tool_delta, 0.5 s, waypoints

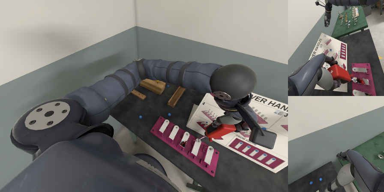R 827 332 38, -25 73 63, 97 17 18, 96, tips 15 -12 123, 21 106 124, 4 106 125, -13 107 122, -28 104 102. L 281 333 122, 0 100 -1, -100 0 5, 35, tips 9 -21 124, 25 -70 125, 8 -72 125, -10 -43 56, -22 -42 51. Base. Head 35 52. Camera 1459, 0 79 61, 100 0 0

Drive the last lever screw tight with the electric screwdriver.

R500500500i500500500r500500500 L500500498500499478485t509467490i498515496m499517494r500500500l500500500 B500500500
